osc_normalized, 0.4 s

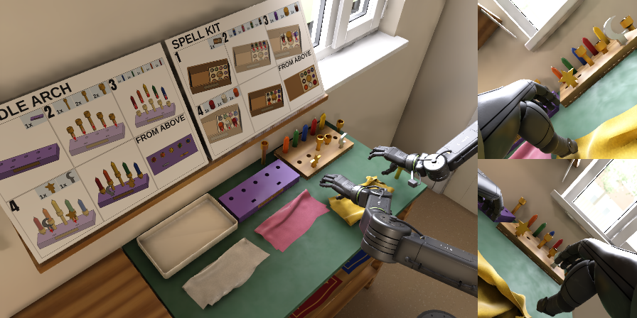R 604 -87 79, 50 4 -87, 86 8 50, 58, tips 12 4 105, 18 75 105, 3 75 105, -11 75 102, -24 77 91. L 655 88 36, 50 0 -87, -87 0 -50, 58, tips 12 -4 105, 18 -74 105, 3 -75 105, -11 -75 102, -23 -75 92. Base. Camera 203 905 1091, 53 -45 -72, -65 -76 0

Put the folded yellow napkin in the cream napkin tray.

[-0.051, -0.020, 0.017, -0.001, -0.001, 0.071, -0.45, 0.000, 0.000, 0.000, 0.000, 0.000, 0.000, 0.000, 0.000, 0.000, 0.000, 0.000, 0.000, 0.000, 0.000, 0.000, -0.168, -0.087, 0.203, 0.000, 0.000, 0.000, -0.44, 0.000, 0.000, 0.000, 0.000, 0.000, 0.000, 0.000, 0.000, 0.000, 0.000, 0.000, 0.000, 0.000, 0.000, 0.000, 0.000, 0.000, 0.000]
